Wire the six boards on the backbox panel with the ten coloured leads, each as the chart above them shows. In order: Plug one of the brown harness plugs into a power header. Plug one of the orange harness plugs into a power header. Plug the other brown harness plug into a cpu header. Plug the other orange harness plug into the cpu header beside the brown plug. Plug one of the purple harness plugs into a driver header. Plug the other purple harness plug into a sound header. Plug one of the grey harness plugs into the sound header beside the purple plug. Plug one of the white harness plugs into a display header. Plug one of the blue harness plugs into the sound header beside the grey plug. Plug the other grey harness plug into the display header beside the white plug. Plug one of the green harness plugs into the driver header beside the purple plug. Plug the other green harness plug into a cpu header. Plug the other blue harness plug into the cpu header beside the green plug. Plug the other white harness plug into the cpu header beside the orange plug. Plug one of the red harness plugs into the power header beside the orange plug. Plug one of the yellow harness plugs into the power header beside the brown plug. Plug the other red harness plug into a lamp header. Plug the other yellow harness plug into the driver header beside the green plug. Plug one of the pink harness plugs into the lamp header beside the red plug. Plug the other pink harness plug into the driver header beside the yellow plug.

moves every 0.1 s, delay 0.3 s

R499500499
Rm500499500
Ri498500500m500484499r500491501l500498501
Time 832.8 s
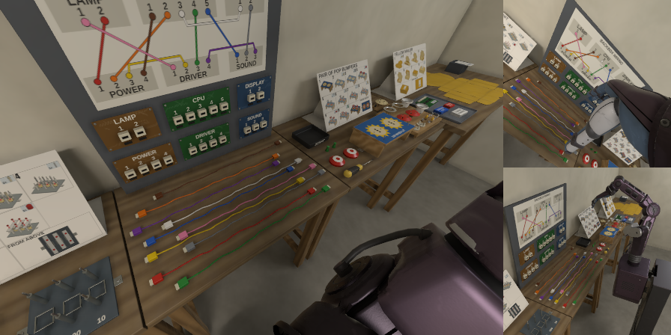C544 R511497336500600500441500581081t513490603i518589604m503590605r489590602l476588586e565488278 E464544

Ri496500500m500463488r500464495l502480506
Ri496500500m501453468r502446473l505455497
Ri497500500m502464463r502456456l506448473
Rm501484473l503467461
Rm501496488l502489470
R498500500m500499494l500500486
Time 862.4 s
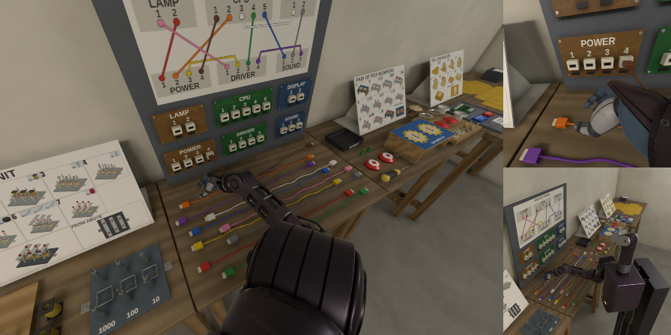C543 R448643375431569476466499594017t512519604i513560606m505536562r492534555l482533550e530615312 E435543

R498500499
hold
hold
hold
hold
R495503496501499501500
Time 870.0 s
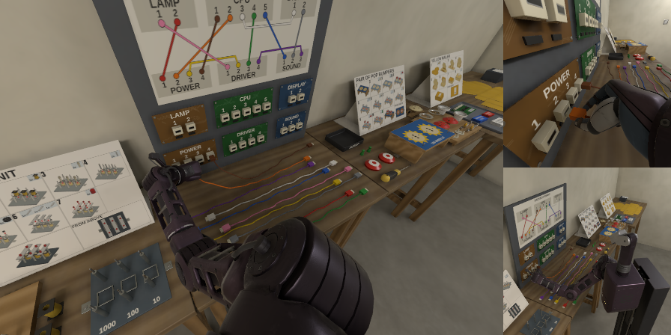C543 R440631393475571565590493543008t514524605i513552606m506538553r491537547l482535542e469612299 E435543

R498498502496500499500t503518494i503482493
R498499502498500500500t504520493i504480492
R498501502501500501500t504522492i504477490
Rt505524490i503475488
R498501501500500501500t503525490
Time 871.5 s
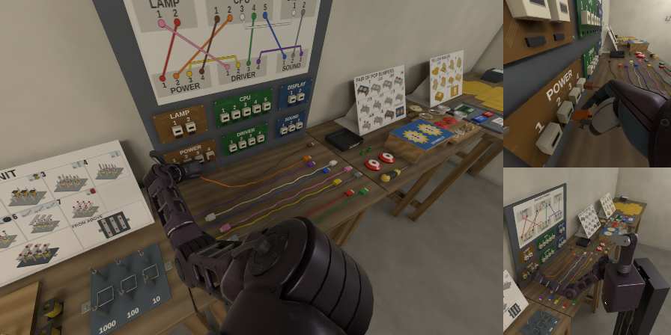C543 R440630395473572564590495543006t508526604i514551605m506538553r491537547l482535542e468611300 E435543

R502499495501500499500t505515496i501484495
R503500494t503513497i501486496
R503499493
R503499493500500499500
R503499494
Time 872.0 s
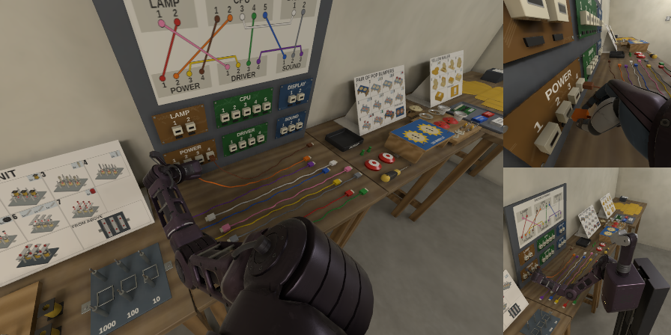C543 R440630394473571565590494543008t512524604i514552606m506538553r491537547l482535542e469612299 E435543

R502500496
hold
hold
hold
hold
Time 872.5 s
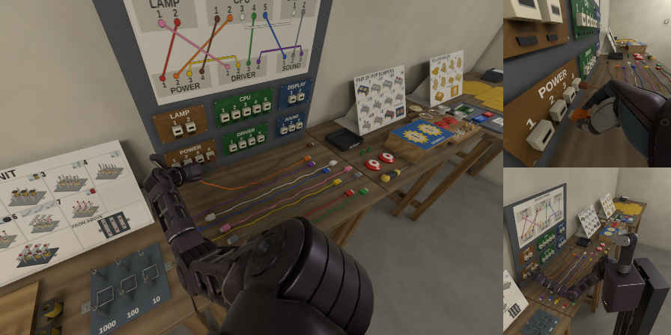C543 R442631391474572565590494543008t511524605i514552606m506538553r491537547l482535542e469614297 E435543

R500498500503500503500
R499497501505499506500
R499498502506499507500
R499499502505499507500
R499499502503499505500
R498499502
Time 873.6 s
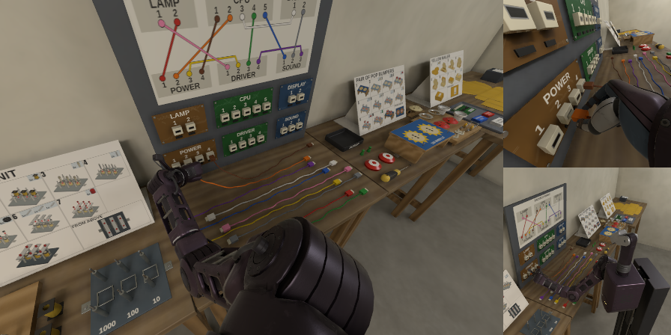C543 R440630394465563570590500545008t511524605i514552606m506538553r491537547l482535542e471615297 E435543

R499498503496500499500t504517494i502483493
R499499502498500500500t505520494i503480492
R499501501501500501500t505522492i504478490
Rt506524491i505477489
R499500501t506527490i504474488
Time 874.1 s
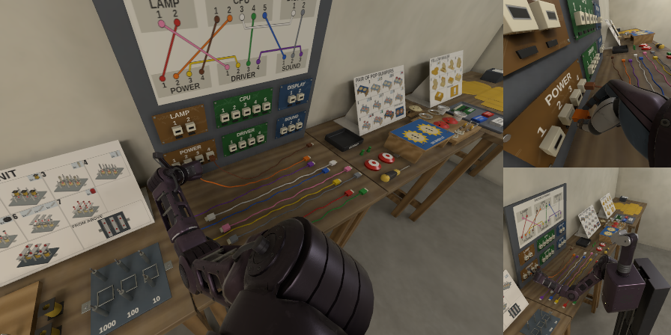C543 R440629395465564569590501544008t510524604i513551606m506538553r491537547l482535542e470614298 E435543

hold
Ri505475488
hold
R498500501501501500500t508530487i505471485
R497501500503504501500t508533484i506468482
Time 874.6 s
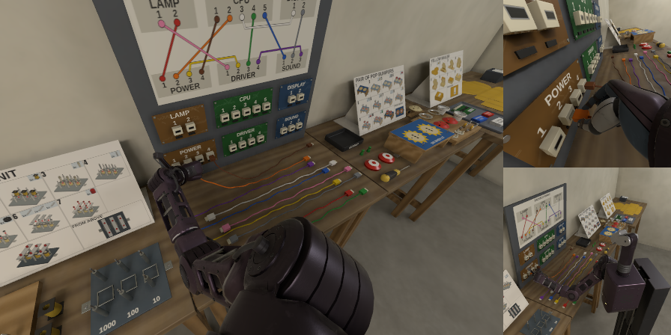C543 R440629395464563569590502544007t509525604i514551606m506538553r491537547l482535542e470614298 E435543

R496502500504506502500t509533484i507468482
R496501501501505500500
R497499502497502498500
R497498503494501497500
R497498503495500498500
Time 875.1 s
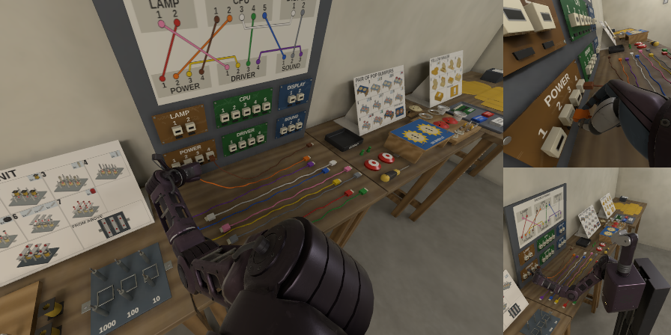C543 R439630395468560573592501539006t509526604i513551606m506538553r491537547l482535542e469613299 E435543

R497500502500500501500
R498503502506500503500
R498505502509500505500
R498505502508500505500
R497501503500500501500
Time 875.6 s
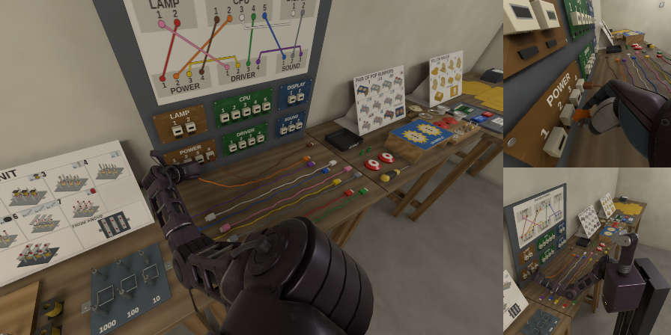C543 R439629396469562572593502538006t509526604i513551606m506538553r491537547l482535542e468612300 E435543

R496497504492500496500
R496495505489500494500
R496496505490500494500
R496500504498500499500t510533484
R497503503506500504500
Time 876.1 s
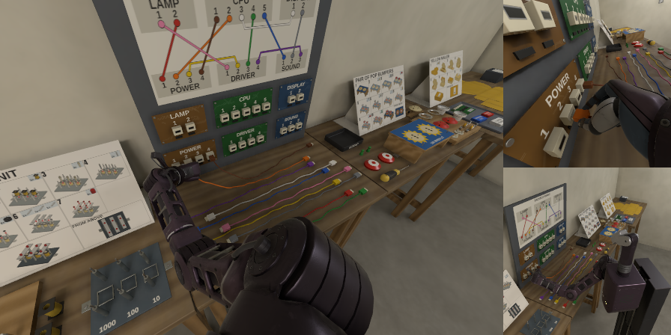C543 R438629396470565570593503537006t509526604i513551606m506538553r491537547l482535542e466611301 E435543

R497504502506500504500
hold
R497502503
hold
Rt511535481i508465479
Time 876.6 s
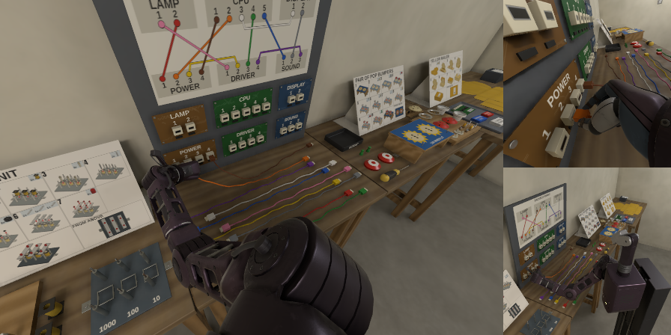C543 R438629396469563572593504536006t509526604i513552606m506538553r491537547l482535542e467611300 E435543

R498502503500498499500t511537479i509463477
R499502503501497499500t511538478i509463476
hold
R498502504501500501500
R498504504505501505500
R497506505508501507500
R497503506502501502500t511536480
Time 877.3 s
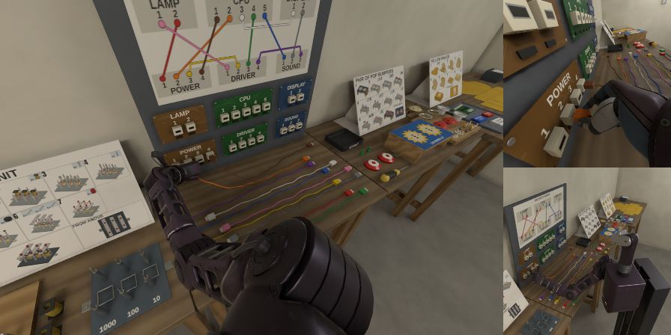C543 R438630396468562572592503539006t510527604i513552606m506538553r491537547l482535542e468612300 E435543

R497497507492500496500
R496494507487500493500
R496494507488500493500
R497499505497500498500
R498505503508500505500t514535480i510460475
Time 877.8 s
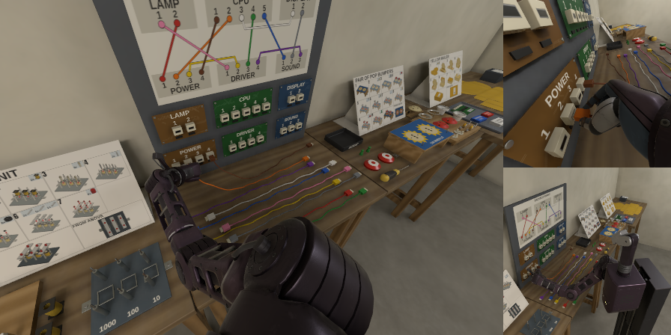C543 R438629397469565569593505537005t508528603i513553606m506538553r491537547l482535542e466610302 E435543

R498507502514500508500
R499507502513500507500
R498503503503500502500
R498498505492500496500
R497495506487500492500
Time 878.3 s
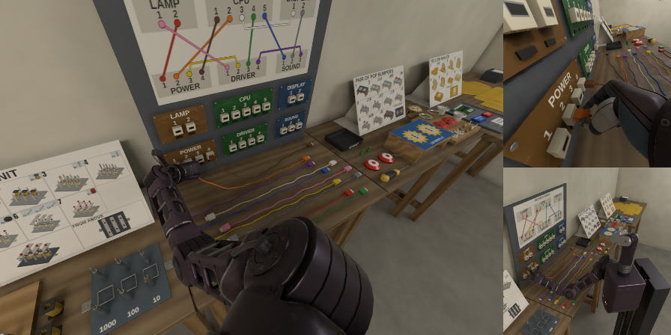C543 R438630397466558575593506537005t509528603i513553606m506538553r491537547l482535542e468613300 E435543

R497495506487500493500
R498499504497500499500
R499503503507500504500
R499503502508500504500
hold
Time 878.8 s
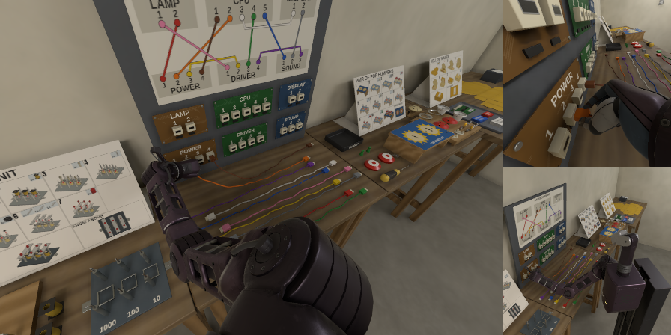C543 R438629397471569566593505536005t509528603i513553606m506538553r491537547l482535542e465608303 E435543

hold
hold
R499500501t507519493i504477491
R500499498t499500500i500499500
Rt500498500i499502500
R500498498t500496500i499504500
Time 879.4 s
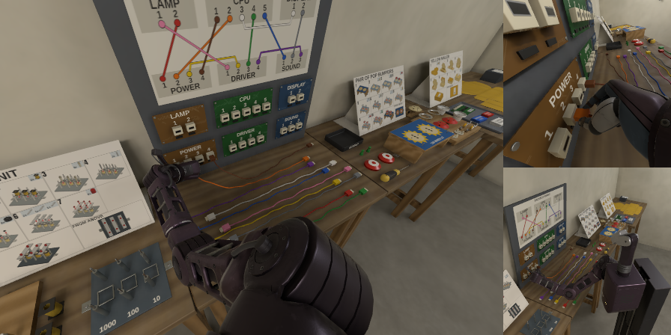C543 R438630397468563571593505537005t509528603i513553606m506538553r491537547l482535542e467611301 E435543

R502497495t502492500i500507499m500500502r500500501l500500501
R505496491t503492500i500507499m500497504r500497503l500498504
R509493485t503495500i500503499m500500505r500499504l500499503
R510492481t502499501m500500505r500498506l501498505
R510492481i500498500m500500505
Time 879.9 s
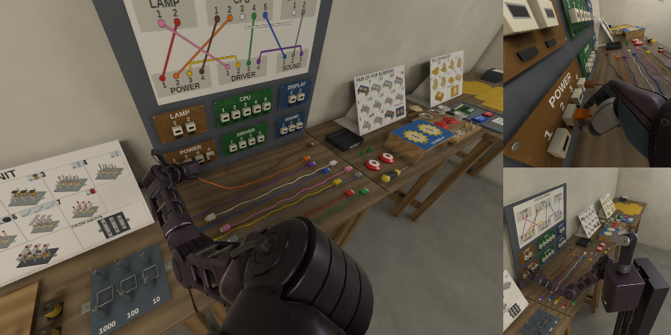C543 R439629394468563571593506537016t510520604i513561605m506537554r491536548l482535544e467612298 E435543

R508493485m500500504r500499504l501499503e508509491
R505496491e508506498
Rm500500502r500500502l500500501
Rl500500501
hold
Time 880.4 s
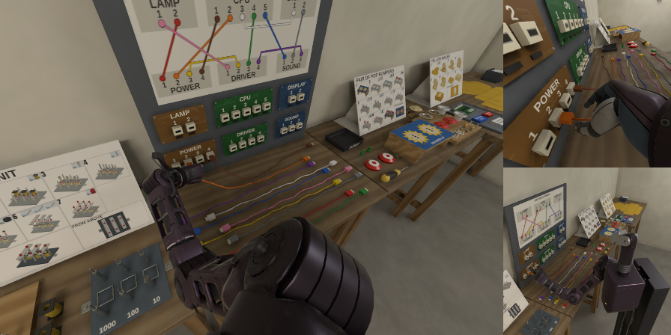C543 R443625387468562571593506537017t512519605i513560605m506536561r492534554l482532549e470616292 E435543

hold
R504498496500498498500
R508498492500496496500
R514497487500493493500
R519496483499489490500e525516490
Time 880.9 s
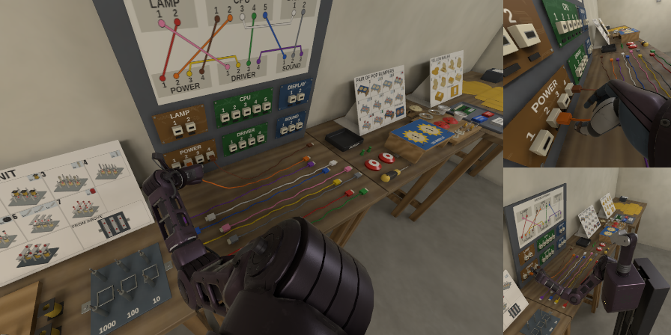C543 R444625386468563571593504538017t512519605i513560605m506536563r492534556l482532550e471617291 E435543

R522496481499487488500e531517490
R523497480499487488500e532515489
R523497480499487488500
R523496480499487487500e526511486
R524496482499487487500e526509488
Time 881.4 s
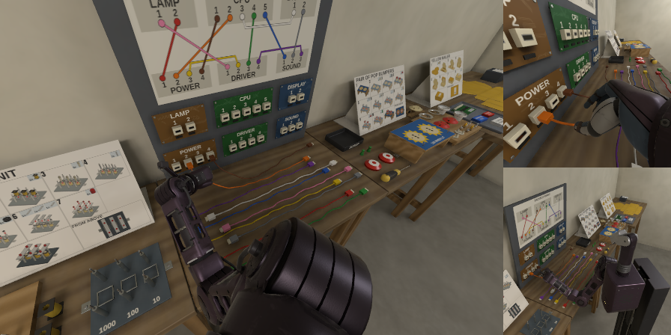C543 R454624378467570563583489555017t512519605i513560605m506536563r492534556l482532550e484624285 E435543

R525496486498487487500
R527495494498487487500
R529495502499487488500
R531494508499487488500
R532494512498487487500
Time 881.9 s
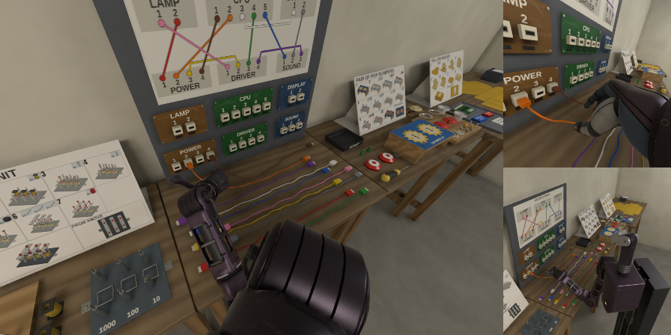C543 R467622370471579553562474574017t512519605i513560605m506536563r492534556l482532550e500629281 E435543

R532494513498487487500
R532493513499487487500e535493515
R531493513499487488500e533491513
R532493513499487488500
R532494513499487487500e547481517
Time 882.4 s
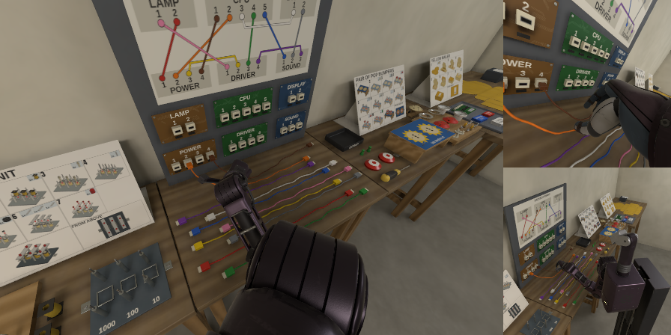C543 R484619376478587545535464587017t512519605i513560605m506536563r492534556l482532550e520627290 E435543

R531494513498487487500e549476516
R531494512498487488500e545474513
R531494512499487488500e540474510
R529493512499487488500
R527494511499489489500
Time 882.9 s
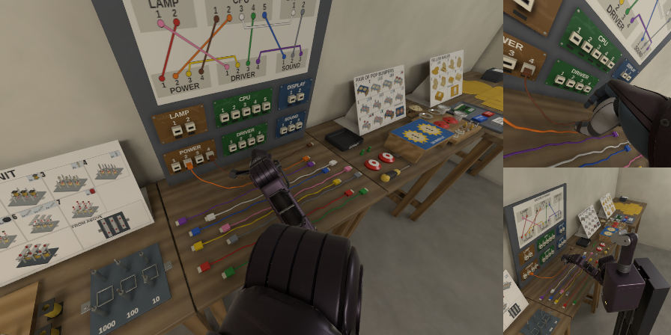C543 R502617383489592538504462593017t512519605i513560605m506536563r492534556l482532550e543617297 E435543

R521496508499492492500
R513497505499494494500
R505498502
hold
R499500500
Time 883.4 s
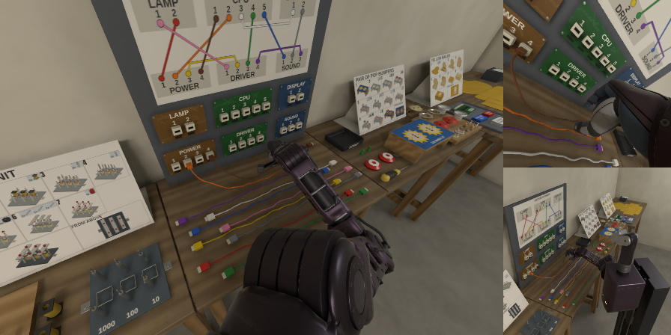C543 R515614388498594535480466592017t512519605i513560605m506536563r492534556l482532550e557606300 E435543

hold
hold
Re492508498
Re482517497
Re478520497
Re482515498
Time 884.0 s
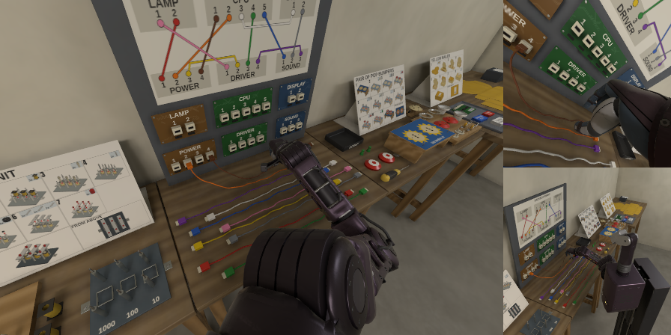C543 R516614388498594535479466592017t512519605i513560605m506536563r492534556l482532550e556606300 E435543

hold
hold
hold
hold
hold
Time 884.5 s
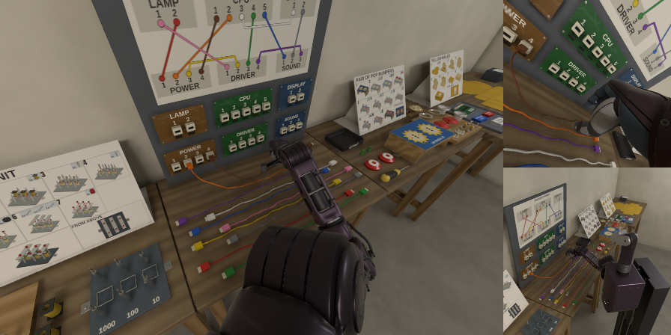C543 R516614388498594535480466592017t512519605i513560605m506536563r492534556l482532550e550612299 E435543

R499496499e499497500
R499488499e499490500
R499482499e500483500
R499482499e500481500
R499487499e500486499
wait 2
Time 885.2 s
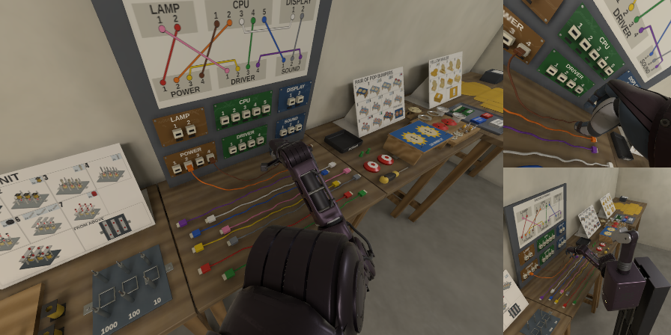C543 R516614388498594535480466592017t512519605i513560605m506536563r492534556l482532550e549612300 E435543

hold
hold
hold
B497496498
B491486493
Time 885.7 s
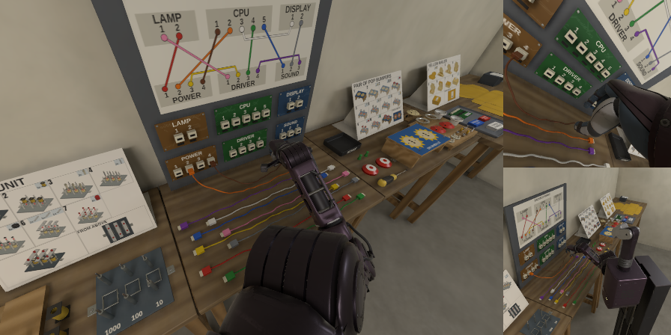C543 R516614388498594535480466592017t512519605i513560605m506536563r492534556l482532550e549612299 E435543

B484474486
B477464480
B472457477
R502499500 B468452475
B467451474
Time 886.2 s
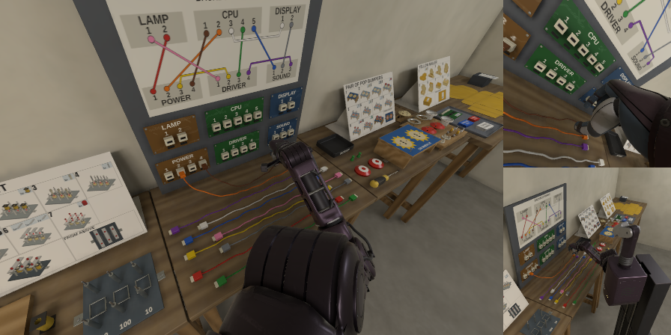C543 R516614389499594534480466592017t512519605i513560605m506536563r492534556l482532550e547612299 E435543

B469454474
B473459477
B479467482
B486478488
B494490494
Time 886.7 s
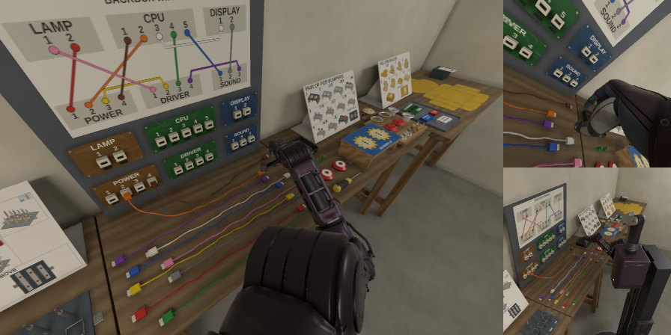C543 R515614388498594534480466592017t512519605i513560605m506536563r492534556l482532550e548612299 E435543

B501493496
R496499498 B507485490
B511472481
B514461474
B516454470
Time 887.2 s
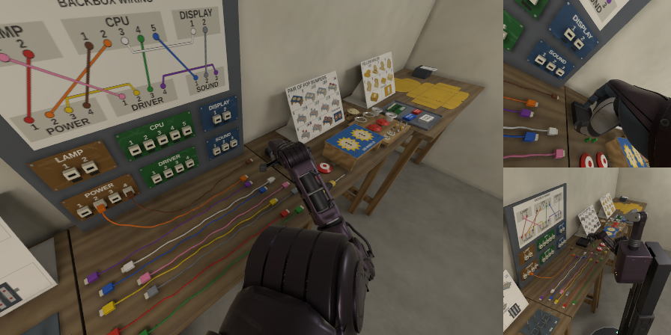C543 R516613389499594535479465592017t512519605i513560605m506536563r492534556l482532550e550613302 E435543

B516452469
B515456471
B513463476
B509475483
B504488491
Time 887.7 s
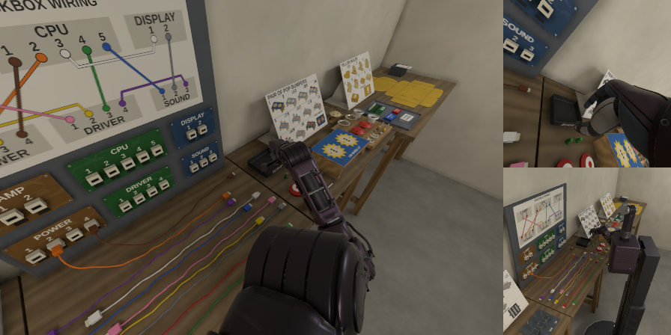C543 R516615388498594534480466592017t512519605i513560605m506536563r492534556l482532550e549612298 E435543

hold
hold
hold
hold
R499501503500500500500
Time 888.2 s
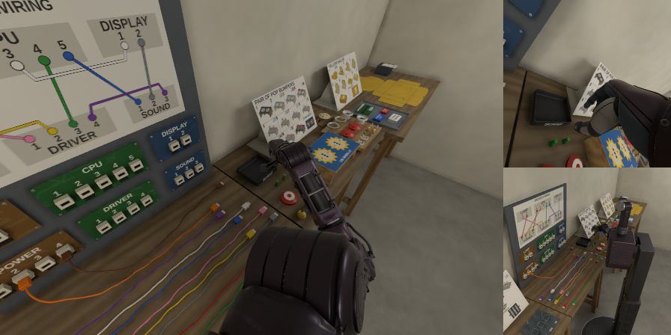C543 R516614388499594535480466592017t512519605i513560605m506536563r492534556l482532550e549613299 E435543

R499500501
hold
hold
hold
hold
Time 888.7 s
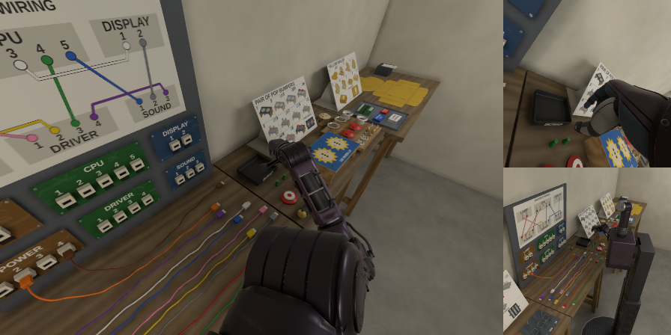C543 R516614388498594535480466592017t512519605i513560605m506536563r492534556l482532550e549612299 E435543

E504500
E523500
E554500
E587500
E612500
E620500
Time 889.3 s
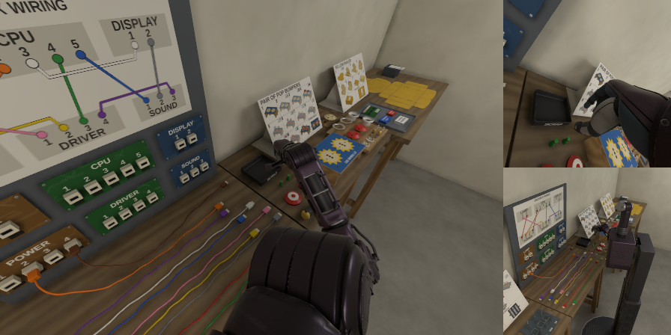C543 R529614386501594535487466593017t512519605i513560605m506536563r492534556l482532550e555612295 E440543

E609500
E582500
hold
hold
hold
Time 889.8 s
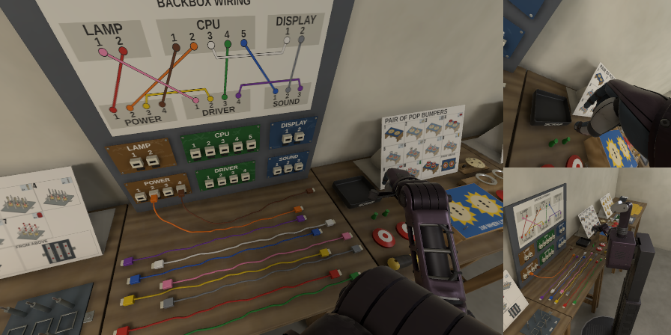C543 R610614341521594528542466584017t512519605i513560605m506536563r492534556l482532550e580612251 E475543

hold
hold
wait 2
R495502505499498499500
R491506511497496497500
R484510520495493495500
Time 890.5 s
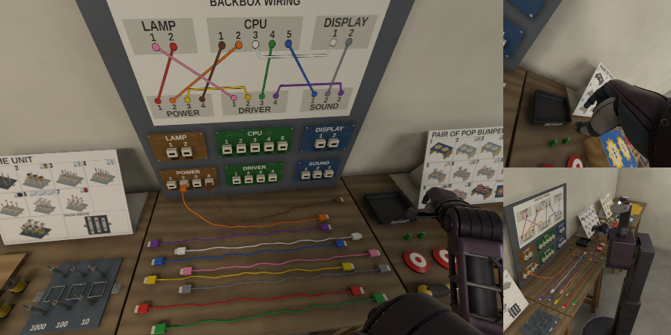C543 R615614336522594527546466582017t512519605i513560605m506536563r492534556l482532550e580612247 E477543

R479514528493490493500
R475517533491488492500
R474518534491487492500
R474518534491487492500
R474519534491487492500
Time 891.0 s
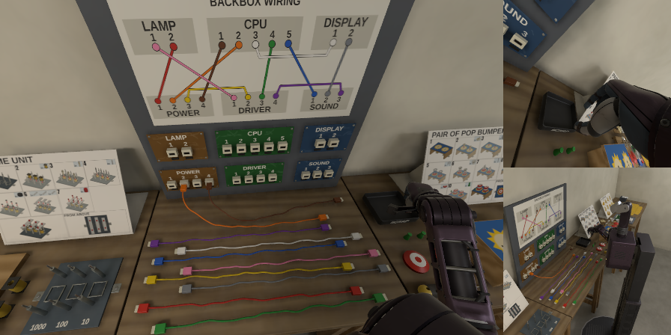C543 R605621349529594519528472592017t512519605i513560605m506536563r492534556l482532550e582611255 E477543

R474519534491487492500
R475520533491487492500
R477523533492488493500
R481527532493489494500
R485530529494491495500
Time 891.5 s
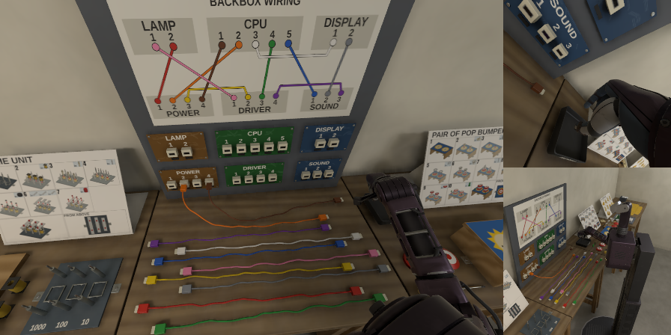C543 R594631365538592512504486599017t512519605i513560605m506536563r492534556l482532550e583607272 E477543

R488531526495492495500
R491525520496494496500
R493516513498496498500
R496508505
R498502500500499500500
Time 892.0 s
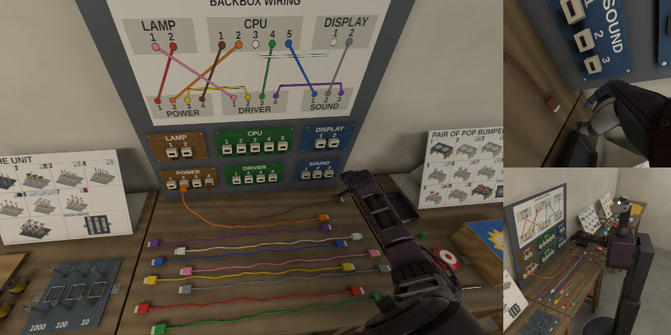C543 R587646380546588508488498599017t512519605i513560605m506536563r492534556l482532550e576606286 E477543

hold
hold
hold
R497503500501500497500
R495508499502500494500
R492514498504500489500
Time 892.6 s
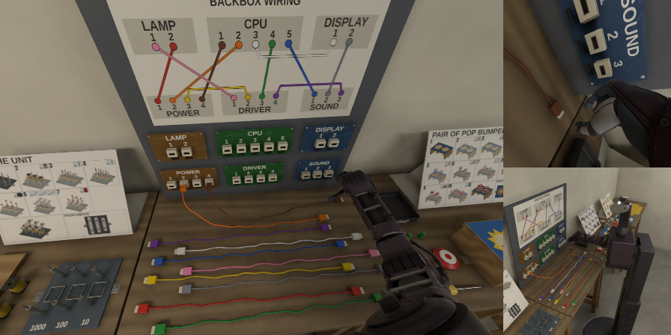C543 R587648381547588508486498599017t512519605i513560605m506536563r492534556l482532550e575606288 E477543

R490517497505500486500
R489518498504500486500
R490518498504500488500
R493516499503500492500
R496515499501499496500
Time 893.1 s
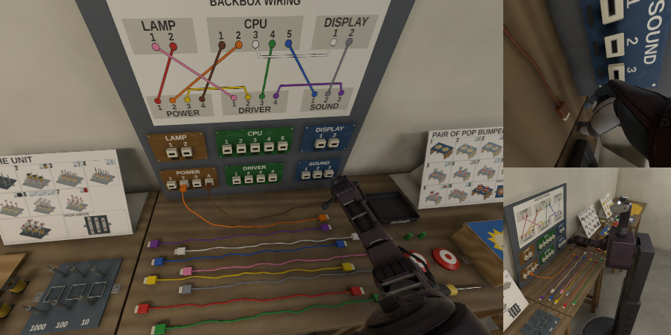C543 R584654381561579513485495599017t512519605i513560605m506536563r492534556l482532550e568612286 E477543

R499511499
R500507499
hold
R499501499
Rt502506500i500496500
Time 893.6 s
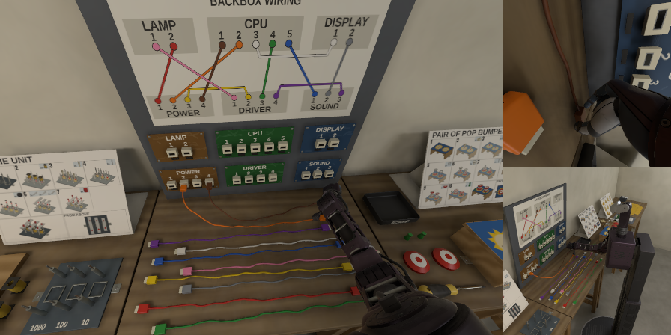C543 R582662381568572515484494599017t512519605i513560605m506536563r492534556l482532550e563615286 E477543

hold
Rt502506500i500495500
Rt502506500i500495500
Rt502506500i500495500
Rt502506500i500495500
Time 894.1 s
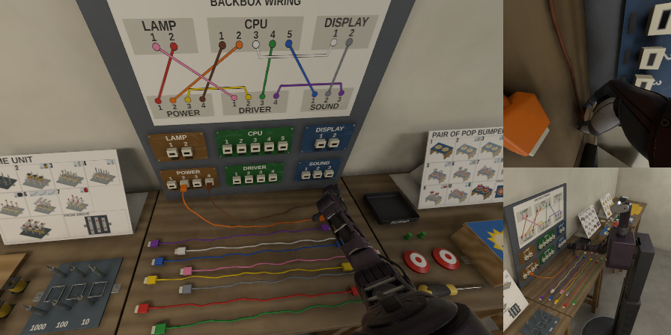C543 R582662381568572515484494599011t510523605i513556605m506536563r492534556l482532550e563615287 E477543

Rt503507498i501494498m500500499r500500499
Rt503514495i502488495m500500498r500500498l500500498
Rt504520493i503483493m500500497r500500497l501500498
hold
Rt504514496i502489497m500500497r500500498l501501498
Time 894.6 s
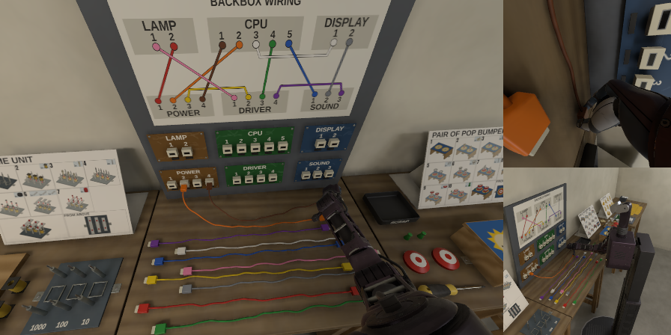C543 R582662381568572515484494599007t510525605i513553605m506536561r492534554l482532549e563615287 E477543

Rt503509498i501493499r500500498
Rm500500497r500500498l500500498
Rt503511497i501491497m500500497r500500498l500500498
Rr500500498
R500496498t503514495i502487495m500500497r500500498l500501498
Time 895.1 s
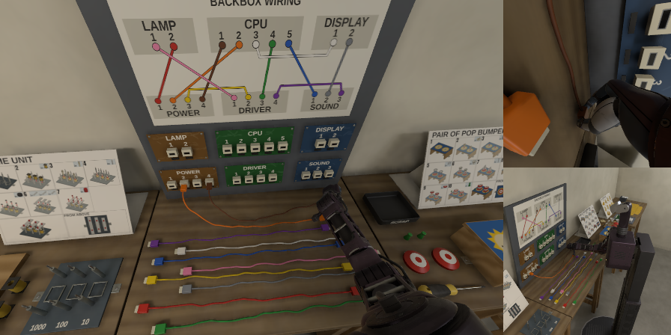C543 R582662381568572515484494599007t511525605i513553606m506536558r492534551l482533546e563615287 E477543

R499490496t503513496i501488496r500501498
R495480492500497500500t502512497i501489497
R489472486500493500500m500501499r500501499l500501499
R482466480500488500500t502513496i502488496r500501499
R476463477500485500500t502515495i503485495
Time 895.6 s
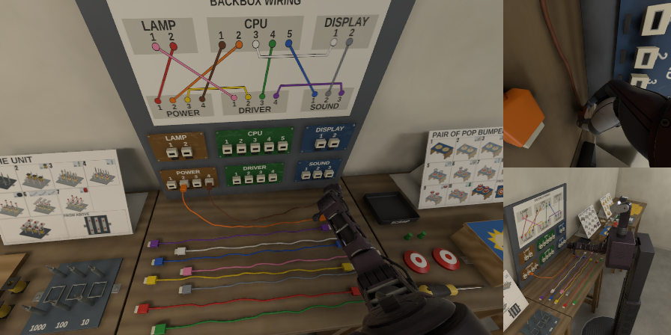C543 R581658379568572516482494598007t511526604i513553605m506536554r492534549l482534544e566615284 E477543

R471463477500483501500t502518494i503482494r500501499
R467465480499481501500t502520492i503480492
R461469485499481500500t503522491i503478491
R456473490499481500500t504525490i505476489
R452476494499481501500t504524490
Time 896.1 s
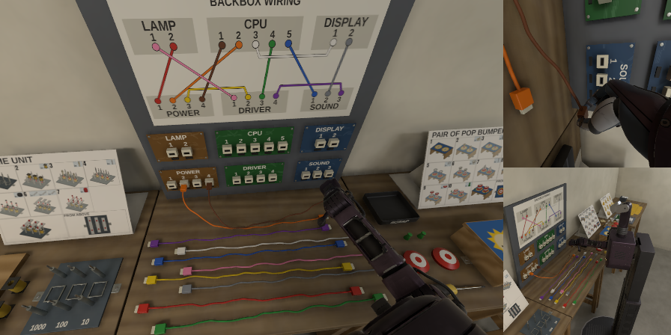C543 R566638368559572536453494588006t511526604i513553605m506537553r492536547l482535543e580609273 E477543

R451477497499481501500t506523491
R450478498499481501500
R450477498500480501500
R450477497500480501500
R450478497500481501500
